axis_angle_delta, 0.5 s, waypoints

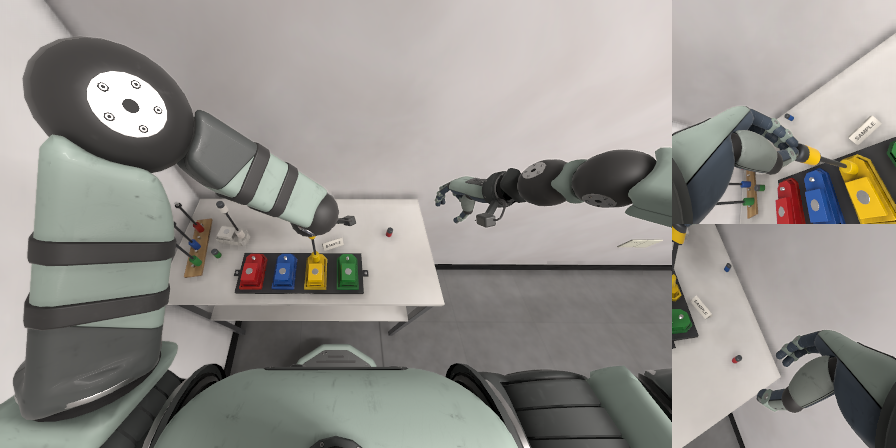R 447 -272 1132, 0 1 -100, 91 42 1, 43, tips 13 11 104, 20 67 106, 6 67 105, -8 34 55. L 456 67 1049, 1 0 -100, -94 -33 -1, 0, tips 13 -36 103, 19 -45 104, 5 -46 104, -8 -34 55. Base. Head 0 56. Camera 121 -3 1557, 56 0 -83, 0 -100 0

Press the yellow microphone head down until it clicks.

right position: 0.1 0.0 0.0; rotation: -0.25 0.40 0.89 0.4; gripper: 4.4; thumb: 0.0 0.0 0.0; index: 0.0 0.0 0.0; middle: 0.0 0.0 0.0; ring: 0.0 0.0 0.0
left position: -0.1 0.0 -1.0; rotation: 0.04 0.99 -0.15 0.6; gripper: 1.4; thumb: 0.0 1.1 0.3; index: 0.2 -0.7 0.2; middle: 0.1 -0.4 0.2; ring: 0.0 0.1 0.0
base: 0.0 0.0 0.0
